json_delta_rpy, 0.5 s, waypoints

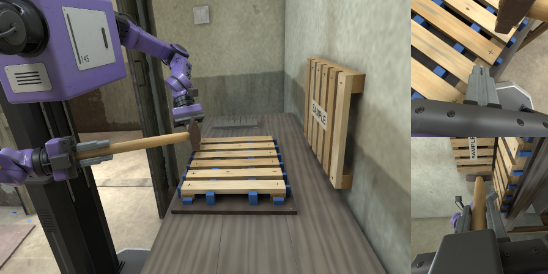R 193 -166 950, 90 44 -2, 5 -14 -99, 25. L 379 13 884, 29 -56 -77, -89 -46 0, 1. Base. Camera 554 -709 1193, -18 91 -36, 98 15 -10

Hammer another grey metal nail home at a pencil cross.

{"right": {"position": {"x": 0.1, "y": 0.2, "z": 1.3}, "rotation": {"roll": 0.6, "pitch": -1.2, "yaw": 0.0}, "grip": 0.00}, "left": {"position": {"x": -3.0, "y": -33.6, "z": -10.7}, "rotation": {"roll": -0.2, "pitch": -0.1, "yaw": -1.1}, "grip": 0.03}, "base": {"forward": -0.1, "left": 0.0, "turn_left": 0.0}}
